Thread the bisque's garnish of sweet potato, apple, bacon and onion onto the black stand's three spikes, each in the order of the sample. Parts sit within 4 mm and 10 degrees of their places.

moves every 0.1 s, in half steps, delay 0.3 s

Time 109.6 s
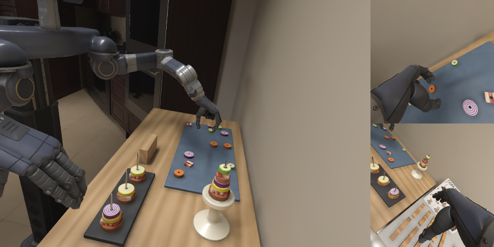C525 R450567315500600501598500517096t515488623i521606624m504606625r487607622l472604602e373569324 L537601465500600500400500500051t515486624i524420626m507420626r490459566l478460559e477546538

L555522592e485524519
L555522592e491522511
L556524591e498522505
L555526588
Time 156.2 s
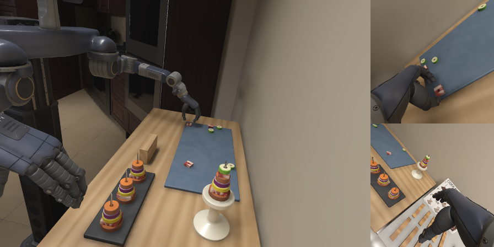C525 R450567315500600501598500517096t515488623i521606624m504606625r487607622l472604602e373569324 L521624530500600500401500512036t515479624i524427625m506428626r490459566l478461560e425565570

Lt499496500i500505500m500506500
Lt499500500i500505500m500501500
L497502503t501495499i499501500m500502499e504490502
L497488503t501490498i499502499m500503498r500500498l501499498
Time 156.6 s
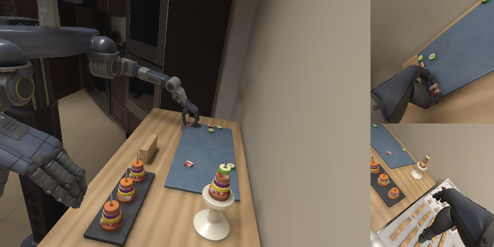C525 R450567315500600501598500517096t515488623i521606624m504606625r487607622l472604602e373569324 L521629530501600500400501509026t515475625i524433625m506434626r490459566l478461560e426569569

L497470501r500500497
L496448489t501490498i500505499m500505499l501499497
L489436475m500506499r500500497
L480438447r500500497l500500498e514464502
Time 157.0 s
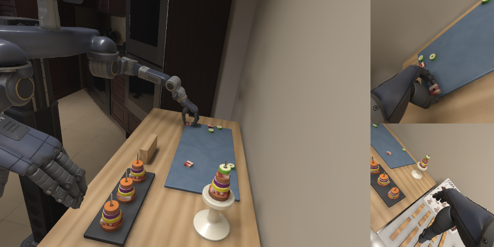C525 R450567315500600501598500517096t515488623i521606624m504606625r487607622l472604602e373569324 L521627530500600500400500509025t515474625i524434626m506434625r490459565l479461559e426567570

L474446421l500500498e529466498
L471458404r500500497l500500498e539478496
L466468399500502500500e551484488
L465474397r500499497l500499498e562484484
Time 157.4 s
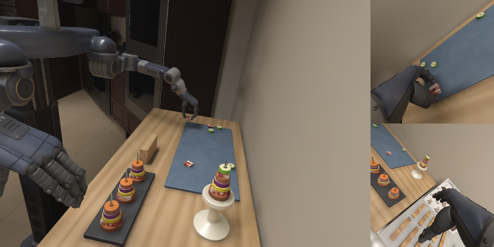C525 R450567315500600500598500517096t515488623i521606624m504606625r487607622l472604602e373569324 L518615522500600500400500509024t515474625i524435626m507435626r490459561l479460556e427561570

L465474397e573482478
L467474398499502502500e583482471
L466476399r499499498l500499498e590484461
L465476397e597484449
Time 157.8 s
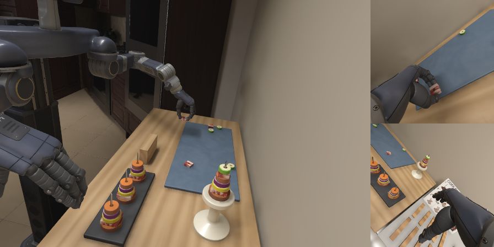C525 R450567315500600501598500517096t515488623i521606624m504606625r487607622l472604602e373569324 L511608500500600500400500510024t515474625i524435626m507435626r490459558l479459553e437557568

L465478397498502499500e597480436
L465480397e597478420
L465480397e595482409
L466480395500502500500e590482391
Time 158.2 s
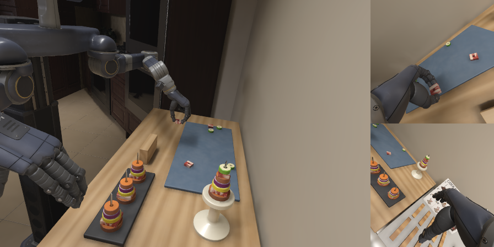C525 R450567315500600500598500517096t515488623i521606624m504606625r487607622l472604602e373569324 L504602477500600500401500511023t515474625i524435626m507435626r490458556l478458551e456553559

L464484394e579478386
L463484396499502502500
L465484397
L465488397500502500500e539486373
